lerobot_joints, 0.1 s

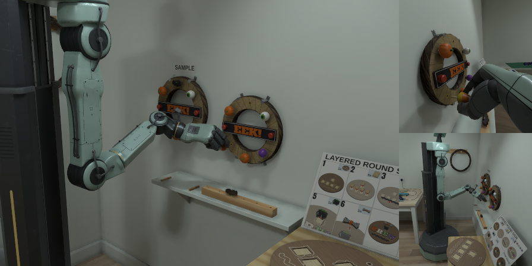R joints -57 -8 124 -58 -70 99, 487 298 195, 63 44 -64, 75 -57 34, 14, tips 20 33 149, 20 79 150, 8 53 76, -14 51 68. Torso joints 553. Camera 500 -1134 566, -7 97 -22, 100 7 1
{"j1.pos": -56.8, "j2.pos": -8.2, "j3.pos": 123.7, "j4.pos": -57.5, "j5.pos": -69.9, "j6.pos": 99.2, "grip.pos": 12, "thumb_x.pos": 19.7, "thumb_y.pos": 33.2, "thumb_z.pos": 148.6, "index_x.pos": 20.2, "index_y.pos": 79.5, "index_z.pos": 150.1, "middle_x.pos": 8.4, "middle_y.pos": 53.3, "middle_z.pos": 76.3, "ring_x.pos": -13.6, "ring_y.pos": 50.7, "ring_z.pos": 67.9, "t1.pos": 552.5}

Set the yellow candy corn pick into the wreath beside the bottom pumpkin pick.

{"j1.pos": -56.5, "j2.pos": -7.7, "j3.pos": 123.2, "j4.pos": -57.0, "j5.pos": -69.6, "j6.pos": 99.2, "grip.pos": 0, "thumb_x.pos": 20.7, "thumb_y.pos": 43.0, "thumb_z.pos": 146.5, "index_x.pos": 21.8, "index_y.pos": 69.8, "index_z.pos": 147.9, "middle_x.pos": 8.4, "middle_y.pos": 53.4, "middle_z.pos": 76.3, "ring_x.pos": -13.6, "ring_y.pos": 50.7, "ring_z.pos": 67.9, "t1.pos": 552.5}
